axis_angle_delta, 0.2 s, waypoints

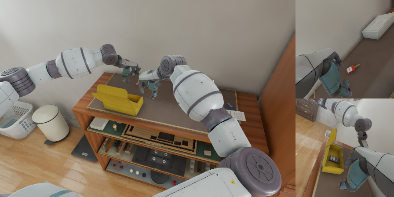R 760 -162 139, 4 9 -100, 38 92 10, 30, tips 21 23 153, 21 93 155, 9 54 91. L 930 3 81, 1 -1 -100, -93 36 -1, 28, tips 24 -24 134, 25 -91 135, 9 -54 93. Base. Camera 134 -401 715, 69 26 -68, 31 -95 -5

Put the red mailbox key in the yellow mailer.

right position: 0.1 -4.5 0.9; rotation: 0.22 -0.07 -0.97 6.7; gripper: 3.0; thumb: 0.0 0.0 0.0; index: 0.0 0.0 0.0; middle: 0.0 0.0 0.1
left position: 1.4 -1.9 -0.7; rotation: 0.11 -0.11 0.99 4.6; gripper: 2.8; thumb: 0.0 0.1 0.0; index: 0.0 -0.1 0.0; middle: -0.1 0.0 0.0
base: 0.0 0.0 0.0
